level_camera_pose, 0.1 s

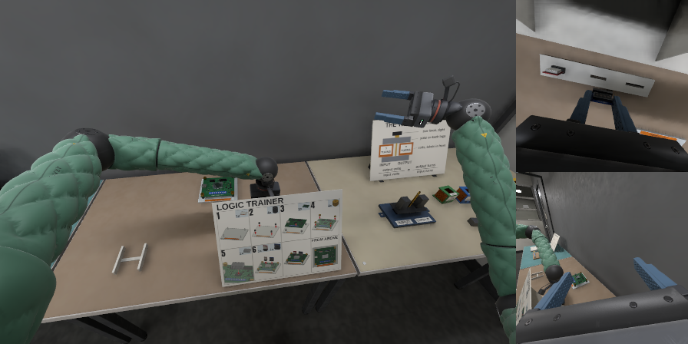R 394 289 630, -87 7 49, 47 -23 85, 110. L 24 691 542, 0 100 0, -99 0 -13, 37. Base. Camera 766, 0 68 74, 100 0 0
R598572407413507549547477585110 L506673386500600500401500487037 B500500500

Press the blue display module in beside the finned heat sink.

R598572408413507549547477585110 L497670396500600500401500488027
